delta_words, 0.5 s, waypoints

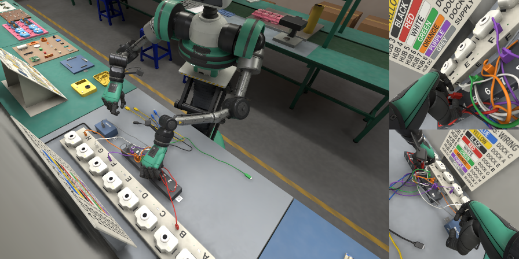R -301 672 698, 1 100 0, -24 1 -97, 11, tips 18 28 106, 18 65 108, 7 44 74, -10 40 66, -21 39 60. L -117 748 422, 14 97 -22, 63 8 77, 10, tips 17 -29 106, 18 -65 107, 6 -44 73, -10 -40 66, -21 -39 59. Base. Camera 796, 4 74 67, 100 -6 0

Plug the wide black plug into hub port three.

R near 1t500500500i500500500m500500500r500500499l500500500 L down 3 tipaway 0 close 8t500495500i501507500m500500502r500500500l501500499 B500500500
